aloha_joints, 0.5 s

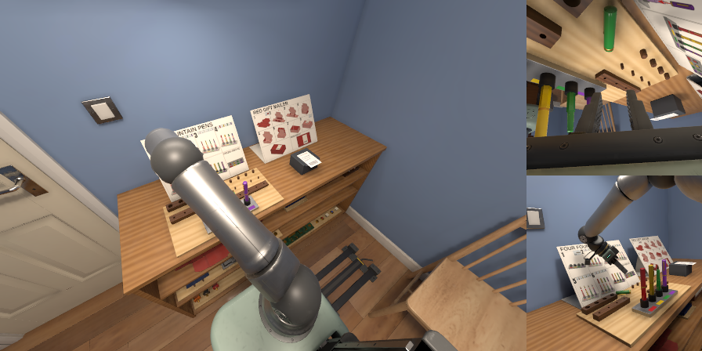R joints -22 50 -18 72 -16 88 -40, 589 10 134, -35 -55 -76, 80 -60 7, 31. Torso joints 476. Base. Camera 1 107 689, 59 -37 -71, -53 -85 0
[-0.391, 0.865, -0.320, 1.251, -0.287, 1.527, -0.701, 0.28, 0.476, 0.000, 0.000, 0.000]

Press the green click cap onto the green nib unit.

[-0.291, 0.950, -0.262, 1.255, -0.142, 1.394, -0.650, 0.28, 0.476, 0.000, 0.000, 0.000]
